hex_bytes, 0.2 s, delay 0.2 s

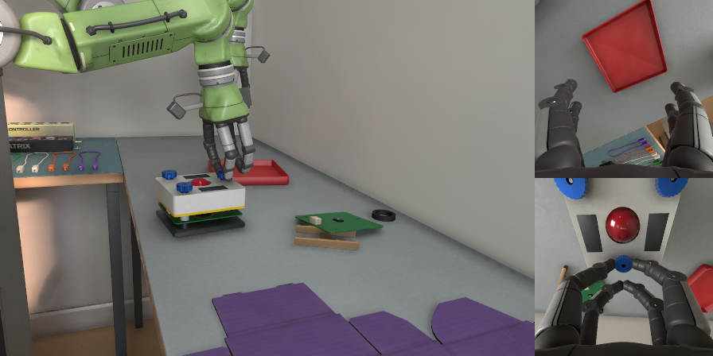R -53 178 719, 18 98 10, -49 0 87, 19, tips 19 -17 146, 18 18 146, -18 4 146, -18 -7 146. L -85 100 1041, 0 100 0, -24 0 -97, 126, tips 18 74 147, 18 -74 147, -18 -74 147, -18 74 147. Base. Camera 270, 1 26 97, 100 -4 0

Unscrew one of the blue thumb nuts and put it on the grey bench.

81185E7FC6D5805278F72800800800800800800800800800800800800800800800800800800000800800800800800800800800800800800800800800800
